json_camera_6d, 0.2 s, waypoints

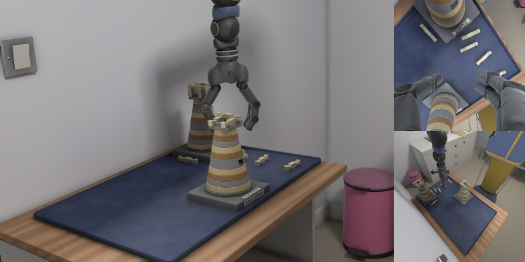R 95 -20 1429, 8 96 27, 99 -11 12, 73, tips 0 -49 176, 15 47 178, -15 47 178. Base. Camera 515, -7 -96 -27
{"arm": {"position": [0.095, -0.020, 1.429], "rotation": [-0.149, -0.253, 0.956, 0.986, -0.112, 0.124], "gripper": 0.073, "thumb": [0.000, -0.049, 0.176], "index": [0.015, 0.047, 0.178], "middle": [-0.015, 0.047, 0.178]}, "base": [0.000, 0.000, 0.000]}

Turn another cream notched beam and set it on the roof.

{"arm": {"position": [0.102, -0.004, 1.460], "rotation": [-0.294, -0.237, 0.926, 0.953, -0.142, 0.266], "gripper": 0.074, "thumb": [0.000, -0.049, 0.176], "index": [0.015, 0.048, 0.178], "middle": [-0.015, 0.047, 0.178]}, "base": [0.000, 0.000, 0.000]}
